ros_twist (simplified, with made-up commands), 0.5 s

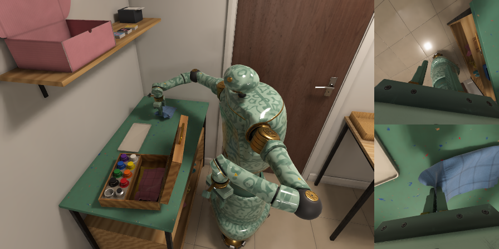R 486 -504 845, -4 -5 -100, -49 -87 6, 4. L 344 369 948, 0 0 -100, 37 -93 0, 41. Base. Camera 566 866 1750, -16 -78 -60, -98 22 -2

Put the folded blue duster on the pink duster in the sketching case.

right_twist: {linear: {x: -0.001, y: 0.004, z: 0.011}, angular: {x: 0.02, y: 0.00, z: 0.00}}
right_gripper: {position: 0.000}
left_twist: {linear: {x: 0.000, y: 0.000, z: 0.000}, angular: {x: 0.00, y: 0.00, z: 0.00}}
left_gripper: {position: 0.041}
cmd_vel: {linear: {x: 0.000, y: 0.000}, angular: {z: 0.000}}
